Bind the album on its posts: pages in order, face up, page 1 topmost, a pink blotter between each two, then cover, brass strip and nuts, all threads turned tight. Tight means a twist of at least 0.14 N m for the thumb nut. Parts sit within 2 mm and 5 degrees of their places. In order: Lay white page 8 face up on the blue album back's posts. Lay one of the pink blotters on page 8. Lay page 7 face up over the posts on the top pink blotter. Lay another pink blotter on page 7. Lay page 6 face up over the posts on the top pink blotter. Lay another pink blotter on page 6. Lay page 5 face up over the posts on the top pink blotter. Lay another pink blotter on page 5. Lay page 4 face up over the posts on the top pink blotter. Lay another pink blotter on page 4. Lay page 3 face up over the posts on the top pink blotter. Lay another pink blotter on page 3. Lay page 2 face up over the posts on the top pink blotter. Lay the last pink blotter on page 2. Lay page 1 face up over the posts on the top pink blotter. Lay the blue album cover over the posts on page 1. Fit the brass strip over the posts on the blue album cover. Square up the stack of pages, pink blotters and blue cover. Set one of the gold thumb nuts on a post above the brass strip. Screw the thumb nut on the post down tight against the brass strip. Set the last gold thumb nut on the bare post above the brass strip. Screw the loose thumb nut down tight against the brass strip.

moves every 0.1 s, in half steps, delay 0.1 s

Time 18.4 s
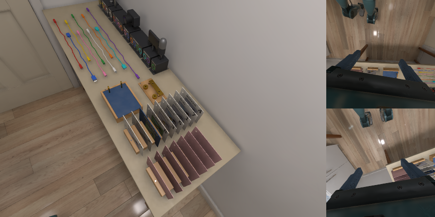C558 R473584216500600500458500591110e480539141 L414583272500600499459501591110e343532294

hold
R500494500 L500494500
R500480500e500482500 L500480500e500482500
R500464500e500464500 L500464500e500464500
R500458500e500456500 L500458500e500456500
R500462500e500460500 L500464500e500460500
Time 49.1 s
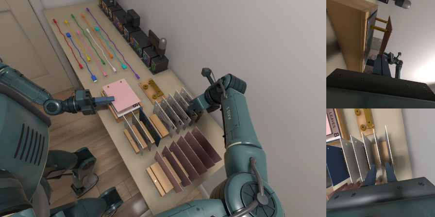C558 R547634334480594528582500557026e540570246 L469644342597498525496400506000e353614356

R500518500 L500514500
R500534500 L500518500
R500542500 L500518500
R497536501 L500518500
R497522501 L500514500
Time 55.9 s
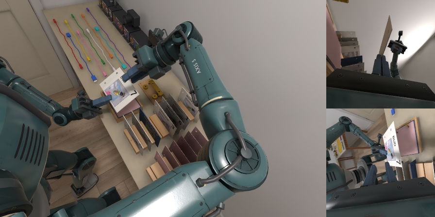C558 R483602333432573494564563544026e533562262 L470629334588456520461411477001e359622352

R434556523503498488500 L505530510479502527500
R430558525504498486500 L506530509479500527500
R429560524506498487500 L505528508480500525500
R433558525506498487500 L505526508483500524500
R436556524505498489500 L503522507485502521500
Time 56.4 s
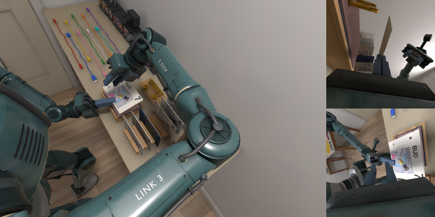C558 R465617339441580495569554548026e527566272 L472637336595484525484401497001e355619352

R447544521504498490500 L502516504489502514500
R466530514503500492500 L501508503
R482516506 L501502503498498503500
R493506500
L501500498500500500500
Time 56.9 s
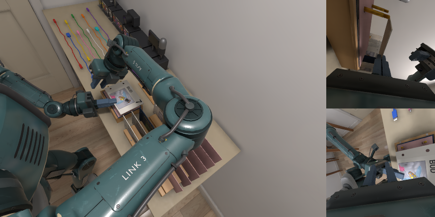C558 R453627343447585497573547550026e519568280 L472641338597498526496400506001e354618353

hold
L500500500
R505500496502498501500e505494496 L498500503
R513500487502498504500 L493502507
R526498469502496508500 L491502511
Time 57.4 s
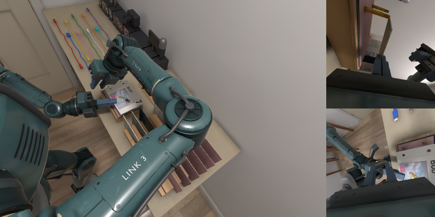C558 R453628343447585497572547550026e519568280 L472641338597498525496400506001e354618353

R543496449505494515500 L489502514
R554496435507492519500 L489502514500502500500
R560496426508490521500 L489504514
R561496425506490525500 L491508511
R561494425506490525500 L494514506
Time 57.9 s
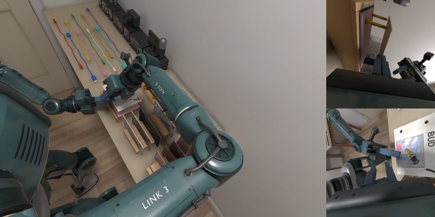C558 R465627329436577498562554557026e533573262 L469642341597498525496400506001e352614355

R561494425506492520500 L500514500
R562496426507496516500 L501506498
R564500427508498510500e520502407 L500502500
R566504428508500503500
R567506429507504493500
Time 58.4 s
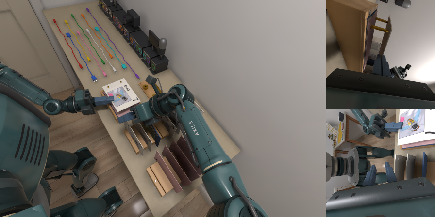C558 R483626308424565499549559564026e541578235 L469644342597498525496400506001e352615355

R568512427508506484500
R568514432509508475500
R565514437509510470500
R562514442508512468500
R560514445507512466500
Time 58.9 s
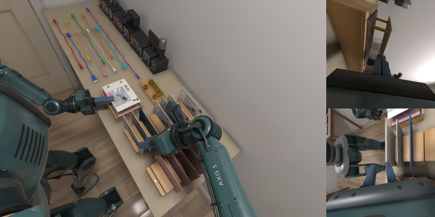C558 R502628289436576510562543565026e541574209 L469644342597498525496400506001e352615355

R559514447507510466500e478474425
R560514445508510468500
R560512445508510468500
R561512443508508468500
R554510451506506471500
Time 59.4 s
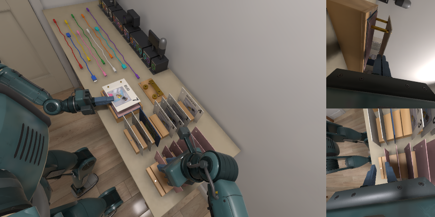C558 R519632274465591523579515560026e534568187 L469644342597498525496400506001e352614355

R538508465503506480500
R522504480502504489500
hold
hold
hold
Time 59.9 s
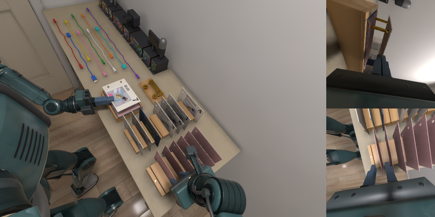C558 R528634266481594528582500557026e528567177 L469644342597498525496400506001e352614355

R500508500 L500506500
R500518500 L500512500
R499532502 L500518500
R499540502 L500520500
R500536500 L500518500e508504503
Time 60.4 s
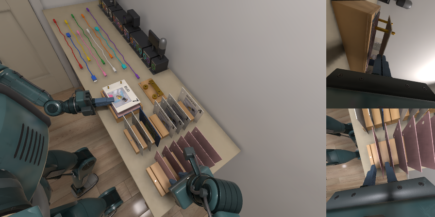C558 R528638266481594528582500557026e529568178 L469647342597498525496400506001e352615355

R500524500 L500514500
L500508500
R498502499
hold
R500500500500500500474 L500500500500500500510
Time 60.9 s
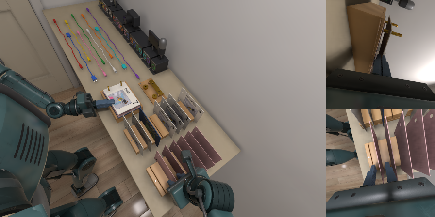C558 R528643266481594528582500557026e529569179 L469650342597497525496400506001e354616355

L500500500500500500507
hold
hold
hold
hold
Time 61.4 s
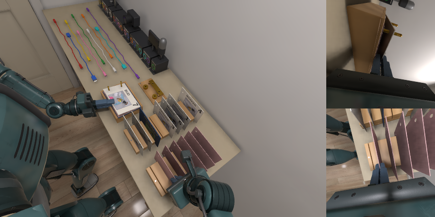C558 R528643266481594528582500557001e529569179 L469650342597497525496400506006e354616355

hold
hold
R498486499 L500500493
R500468500 L501500484
R500440500 L503500469
R500418500 L506500457
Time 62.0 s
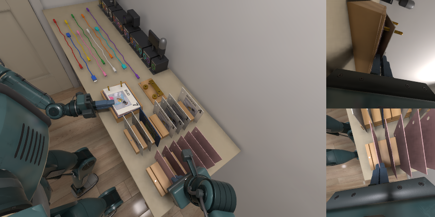C558 R528640266481594528583500557001e529569178 L469650340597497525496400506006e354617354

R500404500 L505498454
R499400502 L502496459501498498500
R495408509499500502500 L500490474505498491500
R488420519497500505500 L497482489511500486500
R473446540494500510500e532484548 L494474499517500480500
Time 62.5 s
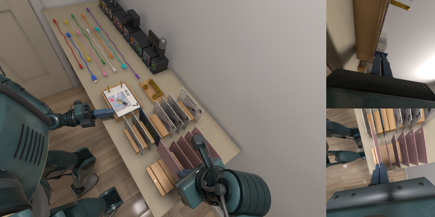C558 R527615267481594528582500557001e528565177 L469649330596495526493400504006e355622348

R458470561491500515500e545482572 L492468502520498475520
R449488574488500519500e549488592 L490466501522498471500
R444498583487500520500e546492604 L490464501522500471500
R441500584486500522500e538494613 L490464501522500471500
R440500583486500522500e529498609 L488466500522500471500
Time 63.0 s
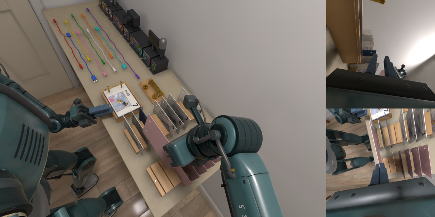C558 R515607283467593518581518556001e539561198 L467640330592468523471406485025e357623348

R441498584487500520500e519500610 L488466500522500471500
R441498584487500520500e510504610 L488466500520498472500
R441498584487500520500e501504609 L487466499520498472500
R441498584487500520500 L487466499521500473500
R442498582487502520500 L489472498519500477500
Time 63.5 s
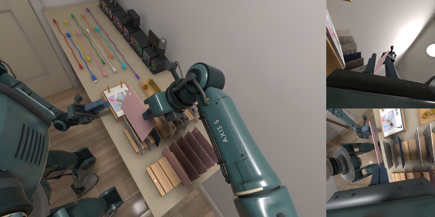C558 R498606306449586506575541552001e543561229 L464631330579441515448422466026e361625349

R442496582487502520500 L493476500515498479500
R444496579487500520500 L494486501510498487500
R451498571488500519500 L497492501504500493500
R464498551493500512500 L507490500501500498500
R479498530497500508500 L516482501
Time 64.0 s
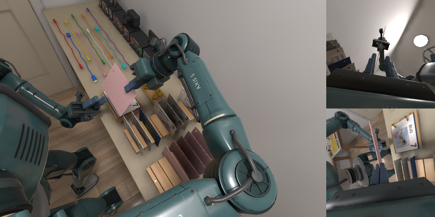C558 R483606328433574495565561545001e536566256 L461625330569428507437436457026e364626350

R492500514 L527472502
R498500503 L533466504e519498512
L528472503
L518482502
L507492500
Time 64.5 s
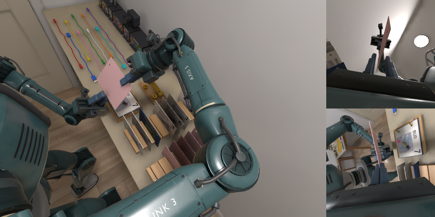C558 R480605332431572494563564544001e534567261 L468618330569428507437436457026e367625352

hold
hold
L500500500500500500474
hold
hold
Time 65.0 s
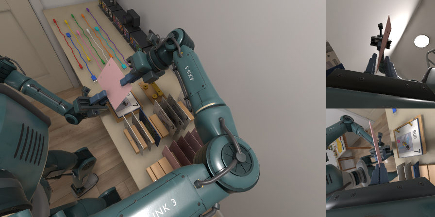C558 R480605332431572494563564544001e534567261 L469617330569428507437436457019e367625352

hold
hold
hold
hold
R500500500498502499500
hold
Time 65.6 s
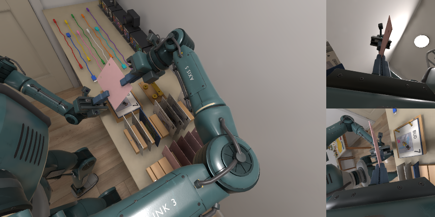C558 R480605332431572494563564544001e534567261 L469617330569428507437436457000e367626352

hold
R500500500500500500525
hold
hold
hold
hold
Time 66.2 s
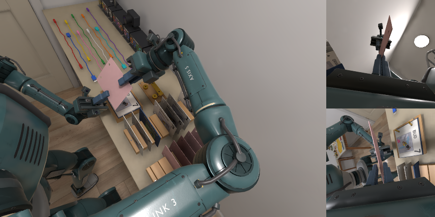C558 R480605332431572494563564544020e534567261 L469617330569428507437436457000e367626352

hold
R503498499 L500502500
R518484502 L493512500499500502500
R531468503 L487522502497500505500
R525474501 L492524505490500513500
R513486501 L503524507484500518500
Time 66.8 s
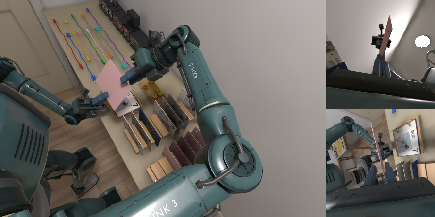C558 R483602332431572494563564544026e534565261 L468619330570429508438434457000e366625352

L506524509481502523500
L508526510481502526500
R494504501 L507528511481500526500
R486512503501500498500 L507530511479500527500e482488506
R470526510501498494500 L507528511479502527500
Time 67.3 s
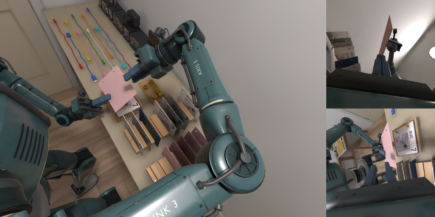C558 R485600332431572494563564544026e534564261 L469627333584448518454416471000e361623351

R453540518504498490500 L508528510479502527500
R439552523505498489500 L505530510479500527500
R431558523503498488500 L505530510479500527500
R429560524504498486500 L506530509480502525500
R430560525506498487500e468508541 L505528508480502525500
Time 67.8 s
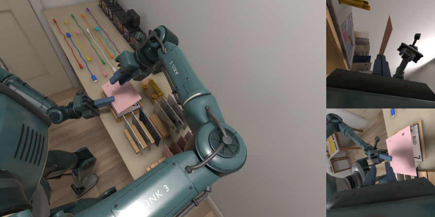C558 R471612337437578495567557546026e529567268 L471635336594476525477403491000e356620352

R435556526505498489500e465504542 L503524507484500523500e491490506
R440550522505498489500 L502520504487500518500
R457538516504500490500 L502512504491500511500
R473520509503500495500 L501502503497500505500
R488510504 L500502500
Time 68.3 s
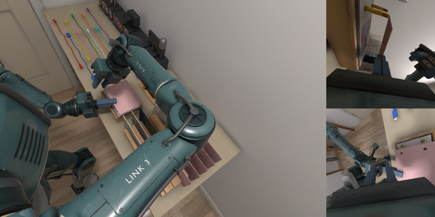C558 R454626343447584497572548550026e520569279 L472641337597497526495400506000e354618353

hold
R500500500
hold
R503500499 L499500502
R512500496500498504500 L496500507
R527498491503494511500 L494500510
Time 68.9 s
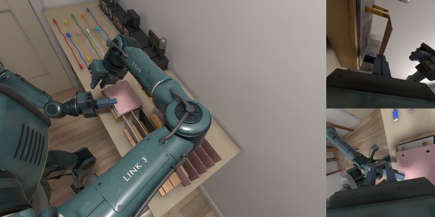C558 R453627343447585497573547550026e519570280 L472641337597498526496400506000e354618353

R553496483506492520500 L492502514
R574494475508490526500 L489502514
R586494471510488530500 L489504514
R589494470510488530500 L492506514
R593496471510492525500 L495512509
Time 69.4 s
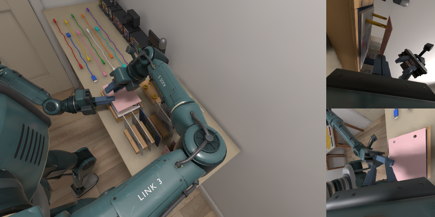C558 R469626338432573497558556559026e528578268 L470641341597497526496400506000e352615355

R592498472511496516500 L498514503
R595504472512502500500 L500510500
R597510476511506486500 L500506500
R591514479510510476500
R582516482510512469500
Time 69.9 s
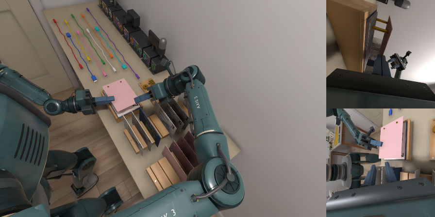C558 R495627331426568504553554566026e535581254 L469644342597497526496400505000e352615355

R573516484509512466500
R568514485509510466500
R565514486509510466500
R567514487509512466500
R568514485508512465500e510474464
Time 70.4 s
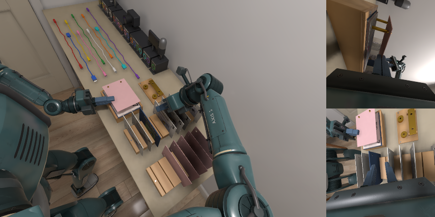C558 R516631327452586518573528563026e540575242 L469644342597497526496400506000e352615355

R563512485507510466500e508474468
R551510489506508471500
R537506493505506480500
R521504496503502488500
hold
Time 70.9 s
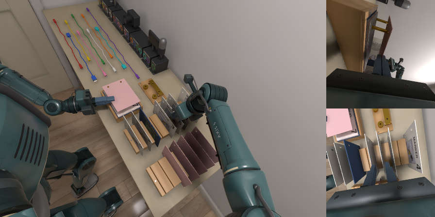C558 R531634324479594528582502557026e542570234 L469644342597497526496400506000e352615355

R500500500500500500500
hold
R501502498
R500508500 L500506500
R500518500 L500512500
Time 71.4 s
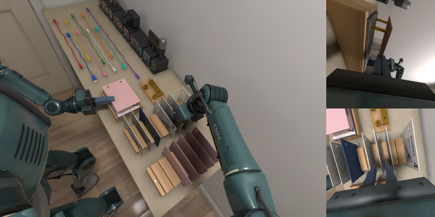C558 R532634324481594528582500557026e543570233 L469644342597497526496400505000e352615355

R498532499 L500516500
R498540499 L500518500
R498536499 L500522500
R500524500 L500522500
R502512501 L498518499
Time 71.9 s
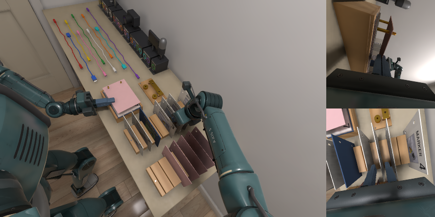C558 R532642323480594528582500557026e542574234 L469648342596495526494400503001e353617353

L498514499
hold
R498498499500500500474 L500500500497500501510
L500500500499500502508
hold
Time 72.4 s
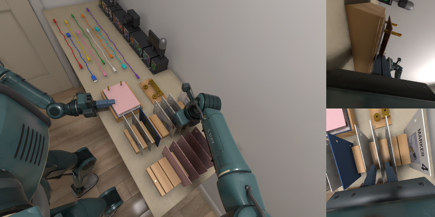C558 R532643324480594528582500557025e542575234 L469650342597497526496400505002e353617353

hold
hold
hold
hold
hold
R498486499 L501500494
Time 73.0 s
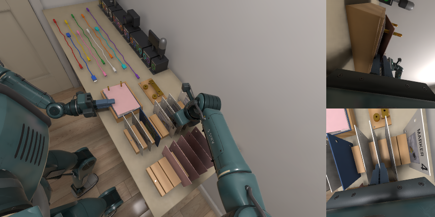C558 R532643324481594528582500557001e542575234 L469650342597498526496400506007e353617353

R498466499 L502500482
R500438500 L502498466
R500418500 L504498455
R500402500 L504498455501500498500
R499398502e500448496 L503498462502500497500
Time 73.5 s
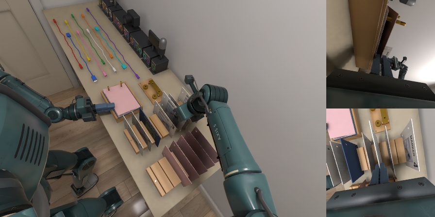C558 R532631323481594528582500557001e543569233 L470649336597498526496400505007e354620350

R491406504498500503500 L499490476505500491500
R479420504496500507500 L496482488511500486500
R455446508491500515500 L493474496518500478500
R432472512485500521500 L493466500521500473519e514500508
R418490515481500526500 L489464503520500472500
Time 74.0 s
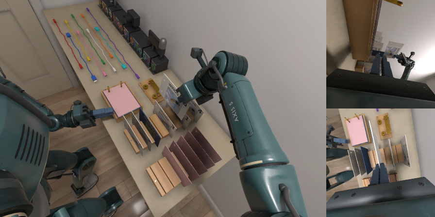C558 R526608324475594525582507557001e542559235 L469646330596485525486401497007e355623347

R412496516481500531500 L487466502521500473500
R408500516481500531500 L488466500522498471500
R408498516479500530500 L488466500522498471500
R406498515479500530500 L488466500522498471500
R410496517481500531500 L488466500522500471500
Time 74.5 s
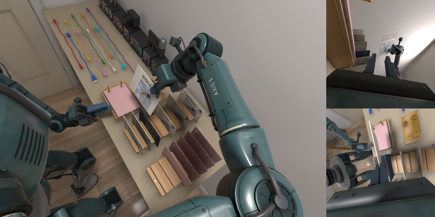C558 R502607328451587507576539552001e539561249 L466636330587456520461411476026e358624348

R417496517483500527500 L487466499522500471500
R428496514485500524500 L488466497521500473500
R450496509489500517500 L496464500517498476500e521504511
R474498505495500509500 L508462503514498481500
R490500501498502503500 L522460502509500489500
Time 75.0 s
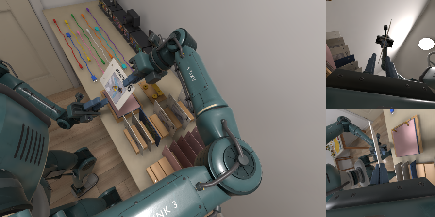C558 R481605332432573494564563544001e534567260 L463626330573432510441431460026e363625350

L531460503503500495500
L527470502
L518480502
L509492501
hold
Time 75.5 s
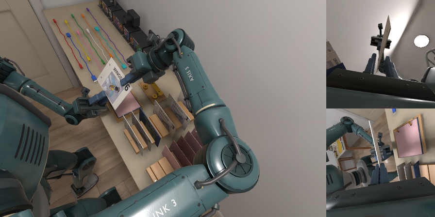C558 R480605332431572494563564543001e534567261 L469617330569428507437436457026e367626351

L500500500
L500500500500500500474
hold
hold
hold
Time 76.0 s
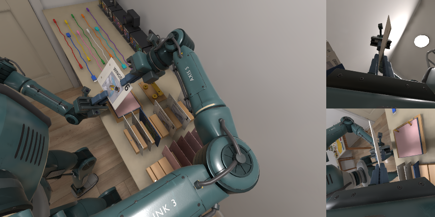C558 R480605332431572494563564543001e534567261 L469617330569428507437436456008e367626351

hold
hold
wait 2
R500500500500500500525
hold
hold
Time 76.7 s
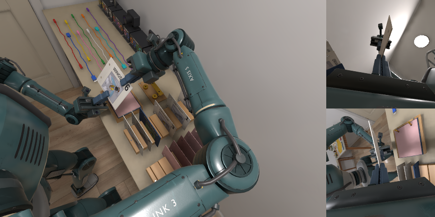C558 R480605332431572494563564544006e534567261 L469617330569428507437436457001e367626351

hold
hold
hold
R509490501 L496506500499500502500
R527474502 L488516500498500503500
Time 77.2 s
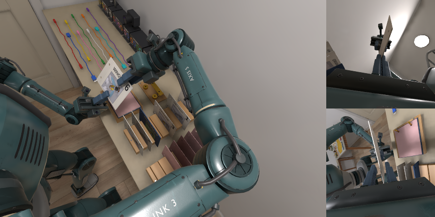C558 R480605332431572494563564544026e534567261 L469617330569428507437436457001e367626351

R529470502 L489522503495500509500
R518480502 L499524506488500516500
R509492501 L505524510482502522500
L507526511481502523500e483488504
R497502501 L507528511480500525500e483488504
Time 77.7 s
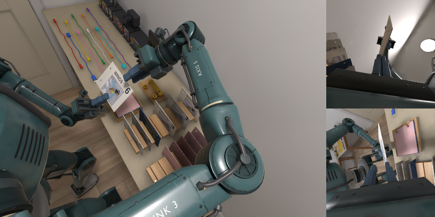C558 R485600332431572494563564544026e534565260 L468623331577437513445425463001e363625350

R492506502 L508528510479500527500
R479518508500500496500 L508528510479500527500
R461534514503498492500 L507528511479502527500
R445546520504498490500 L507528511479502527500
R436554524503498488500e478502536 L505530510480500528500
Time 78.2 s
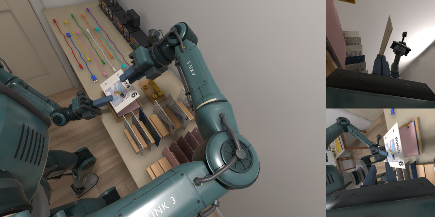C558 R479605334434575494565561545026e532567264 L471631335591464523468407483001e357621351

R430560525504498486500e473504540 L504530509480500528500
R429560524506498487500 L505528510480502525500
R431558523506498487500 L505528508481502523500
R436554524505498489500 L503522507484500518500e496492507
R445544520504498490500 L502516504489500514500
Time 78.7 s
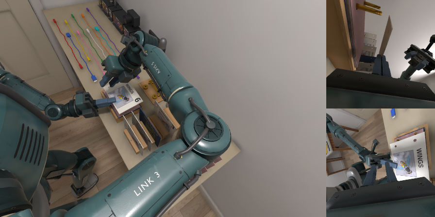C558 R462620340443582496570552548026e525569274 L472639337596489525489401500001e354619351

R466530514503500492500 L502508501495500509500
R482516506
R494506501 L499500502
hold
R500500500
